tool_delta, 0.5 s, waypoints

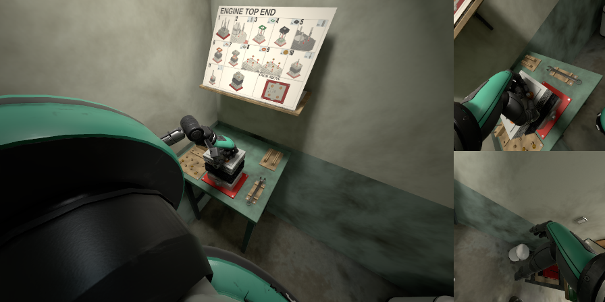R 577 147 -108, 0 100 0, 68 0 73, 96, tips 15 -12 123, 21 106 124, 4 106 125, -13 107 122, -28 104 102. L -8 459 396, -1 100 0, -84 -1 -54, 10, tips 17 -29 106, 18 -65 108, 6 -43 74, -10 -40 65, -22 -40 58. Base. Head 43 45. Camera 640, 0 71 70, 100 1 0

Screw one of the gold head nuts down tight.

R500501500 L500500499501500431493t500495501i500505500m500500500r500500500l500501501 B500500500
